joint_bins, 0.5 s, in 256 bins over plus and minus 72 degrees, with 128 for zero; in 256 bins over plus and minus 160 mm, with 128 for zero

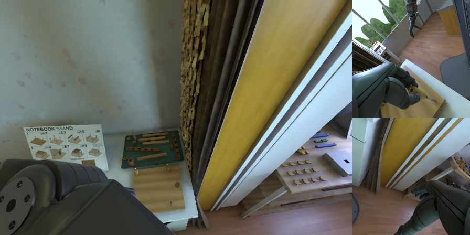R joints -25 38 -33 86 -10 -17 42, 222 -260 735, -9 -3 -100, 95 29 -10, 81, tips 13 -10 103, 18 89 104, 3 90 105, -11 90 102, -24 88 86. L joints -65 62 -1 112 104 -18 -94, 136 314 880, 1 0 -100, -47 88 0, 9, tips 13 -27 104, 20 -49 105, 6 -49 105, -9 -36 47, -18 -35 43. Torso joints 924. Base. Head 35 45. Camera 116 48 1597, 58 41 -70, 58 -81 0

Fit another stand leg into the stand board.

128 128 128 128 128 128 128 255 128 128 128 128 128 128 128 128 128 128 128 128 128 128 128 133 114 129 121 132 121 110 0 128 128 128 128 128 128 128 128 128 128 128 128 128 128 128 128 128 128 128 128 128
